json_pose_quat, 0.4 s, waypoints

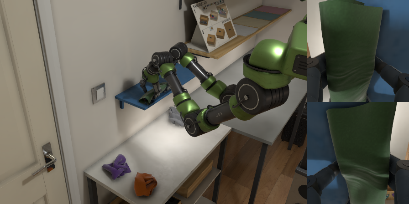R 702 -73 348, 2 9 -100, -100 -6 -3, 27, tips 0 -24 146, 12 19 146, -12 21 147. L 696 29 348, 3 -9 -100, 100 6 3, 25, tips 0 23 146, 12 -19 146, -12 -19 147. Camera -189 1071 1093, 55 -67 -50, -76 -64 1
{"right": {"position": [0.702, -0.073, 0.348], "rotation": [0.039, -0.727, 0.685, 0.021], "gripper": 0.027, "thumb": [0.000, -0.024, 0.146], "index": [0.012, 0.019, 0.146], "middle": [-0.012, 0.021, 0.147]}, "left": {"position": [0.696, 0.029, 0.348], "rotation": [0.042, 0.685, 0.727, -0.019], "gripper": 0.025, "thumb": [0.000, 0.023, 0.146], "index": [0.012, -0.019, 0.146], "middle": [-0.012, -0.019, 0.147]}}

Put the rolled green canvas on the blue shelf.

{"right": {"position": [0.710, -0.073, 0.347], "rotation": [0.038, -0.727, 0.686, 0.023], "gripper": 0.036, "thumb": [0.000, -0.025, 0.146], "index": [0.012, 0.029, 0.147], "middle": [-0.012, 0.025, 0.147]}, "left": {"position": [0.703, 0.029, 0.348], "rotation": [0.041, 0.685, 0.728, -0.021], "gripper": 0.034, "thumb": [0.000, 0.025, 0.146], "index": [0.012, -0.025, 0.146], "middle": [-0.012, -0.025, 0.147]}}
